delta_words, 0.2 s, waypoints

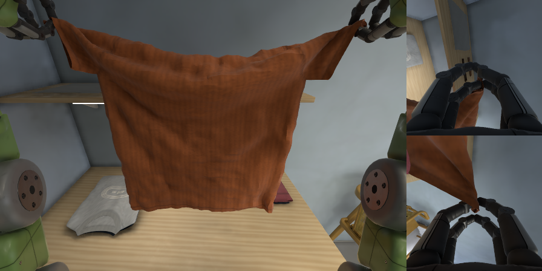R 339 -51 421, 16 30 94, -13 -94 33, 0, tips 18 -4 147, 18 12 148, -18 4 146, -18 -5 146. L -339 -50 423, -16 31 94, 12 -94 33, 0, tips 18 1 146, 18 -7 148, -18 8 141, -18 23 144. Base. Head 0 26. Camera 661, 0 44 90, 100 0 0

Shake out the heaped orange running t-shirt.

R right 1 down 73 away 45 tipaway 0t501537473i500448457m500455461r500545461 L down 73 away 45 tipaway 0t500466474i500549457m500533469r500460478 B500500500
